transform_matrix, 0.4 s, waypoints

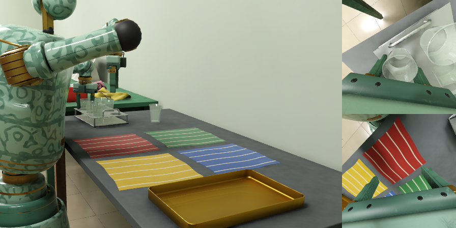R 343 62 218, 0 0 -100, 0 100 0, 110. L 157 518 57, -1 -1 -100, 97 -26 -1, 61. Base. Camera 466 -1333 400, 7 98 -20, 100 -6 3
right matrix: -1.000 0.000 -0.002 0.343 0.000 1.000 -0.001 0.062 0.002 -0.001 -1.000 0.218; gripper: 0.110
left matrix: 0.260 0.966 -0.011 0.157 0.966 -0.260 -0.007 0.518 -0.010 -0.009 -1.000 0.057; gripper: 0.061
base: 0.000 0.000 0.000

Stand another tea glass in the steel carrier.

right matrix: -1.000 0.000 -0.001 0.343 0.000 1.000 0.000 0.061 0.001 0.000 -1.000 0.218
left matrix: 0.251 0.968 -0.016 0.157 0.968 -0.251 0.001 0.518 -0.003 -0.015 -1.000 0.058; gripper: 0.088
